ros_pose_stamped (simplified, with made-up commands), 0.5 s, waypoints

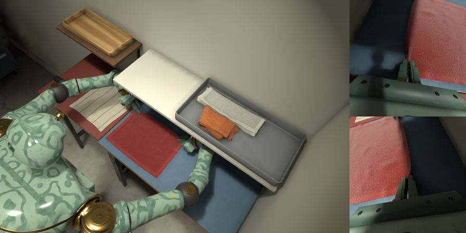R 630 -189 798, 0 68 -73, 100 -1 0, 6. L 632 95 798, -2 -65 -76, -100 2 1, 6. Base. Camera 96 -479 1960, 45 29 -84, 60 -80 5
right_pose: {position: {x: 0.6300, y: -0.1890, z: 0.7983}, orientation: {x: -0.661, y: -0.654, z: -0.260, w: 0.260}}
right_gripper: {position: 0.0056}
left_pose: {position: {x: 0.6319, y: 0.0945, z: 0.7980}, orientation: {x: 0.658, y: -0.668, z: 0.239, w: 0.252}}
left_gripper: {position: 0.0060}
base: {forward: 0.0000, left: 0.0000, turn_left: 0.000}

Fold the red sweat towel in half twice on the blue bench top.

right_pose: {position: {x: 0.6278, y: -0.1887, z: 0.7946}, orientation: {x: -0.661, y: -0.654, z: -0.259, w: 0.261}}
right_gripper: {position: 0.0006}
left_pose: {position: {x: 0.6289, y: 0.0939, z: 0.7945}, orientation: {x: 0.659, y: -0.669, z: 0.238, w: 0.249}}
left_gripper: {position: 0.0010}
